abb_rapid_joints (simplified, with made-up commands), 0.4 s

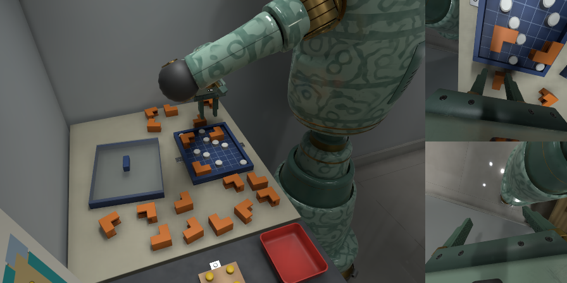R joints -9 58 -45 122 65 -89 79, 131 -282 696, -26 4 -96, 3 100 3, 110. L joints 60 53 -85 119 88 -96 66, 359 224 815, -1 0 -100, 52 86 -1, 37. Torso joints 335. Base. Camera -202 898 1410, 48 -60 -64, -78 -63 0
T_ROB_R: MoveAbsJ [-9.2,57.8,-44.7,121.7,64.9,-89.0,78.8], v10, fine, tool0;
T_ROB_R: g_MoveTo 110.0;
T_ROB_L: MoveAbsJ [59.8,53.4,-84.7,119.5,87.9,-95.6,65.6], v10, fine, tool0;
T_ROB_L: g_MoveTo 37.5;
Set_torso [334.6];
Set_base [0.0,0.0,0.0];

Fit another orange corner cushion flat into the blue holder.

T_ROB_L: MoveAbsJ [60.9,45.0,-83.0,105.4,89.0,-93.7,58.6], v200, fine, tool0;
Set_base [-0.1,0.0,0.0];
